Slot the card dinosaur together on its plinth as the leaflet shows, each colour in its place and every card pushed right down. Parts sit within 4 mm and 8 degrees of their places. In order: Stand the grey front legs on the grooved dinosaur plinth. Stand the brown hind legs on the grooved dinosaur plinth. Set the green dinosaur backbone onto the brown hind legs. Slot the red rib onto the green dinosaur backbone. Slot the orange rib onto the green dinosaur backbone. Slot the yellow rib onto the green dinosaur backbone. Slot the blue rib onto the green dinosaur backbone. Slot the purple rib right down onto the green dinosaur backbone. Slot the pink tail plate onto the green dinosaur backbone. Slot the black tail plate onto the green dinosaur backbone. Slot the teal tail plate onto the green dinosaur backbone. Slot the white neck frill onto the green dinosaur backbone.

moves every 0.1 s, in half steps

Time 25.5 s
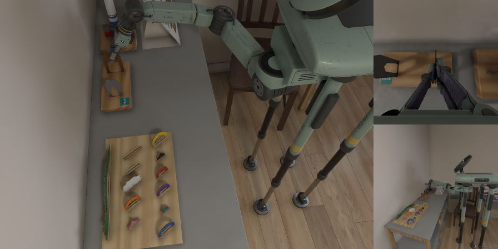C557 R414735491448585493487501599003e532707509

R500502500500500500516
hold
hold
hold
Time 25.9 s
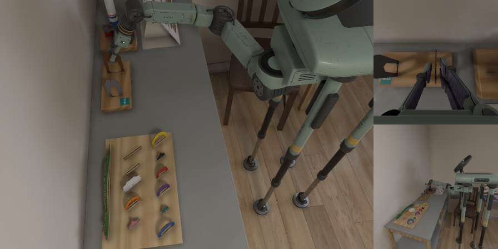C557 R414736491448585493487501599022e532707509

hold
hold
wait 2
R500486500
R500470500
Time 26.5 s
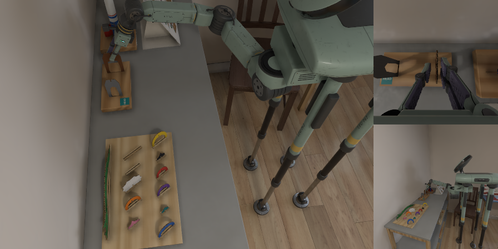C557 R414734491448585493487501599022e532707509

R500450500
R500438500
R500444500
R500462500
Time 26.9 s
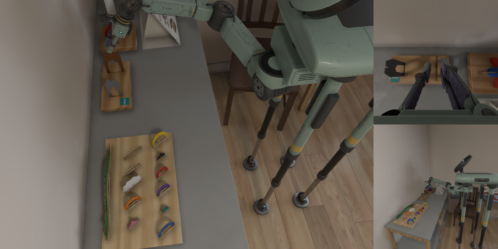C557 R414722492448585493487501599022e531701508

R500482500
hold
hold
R499498484502504498508
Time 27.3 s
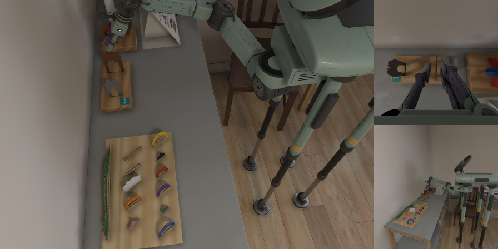C557 R414721491448585493487501599022e531699508

R497496466502510496500
R499494438501520492500
R501494418499528490500
R504490399499532488500e455464461
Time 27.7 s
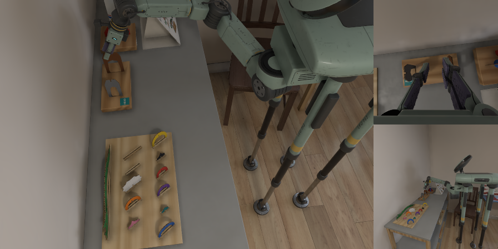C557 R414719477453588501504501600030e526694504

R508486395499532488500e448464454
R512486393499532486500
R514488395499534486500
R516488394497534488500
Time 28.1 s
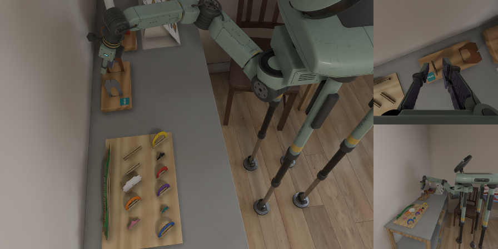C557 R416717454463592511528500596030e515686493

R518490394495534488500
R518490392495534488500
R518492392495534488500
R516496394493534489500
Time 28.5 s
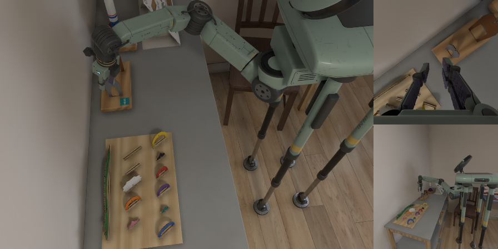C557 R420715431474595515551500586030e505680479

R517500390493536489500
R516504394493536489500
R514506393491534491500
R512510393491534493500
